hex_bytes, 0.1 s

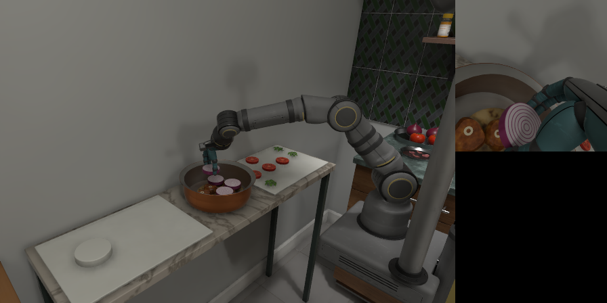R -45 472 955, 0 100 1, -40 -1 92, 54, tips 13 6 105, 18 73 105, 4 73 106. Base. Camera 586, 1 40 92, 100 -2 0

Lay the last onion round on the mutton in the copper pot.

80F7F9801800800800823817804800800800800800800800800800800
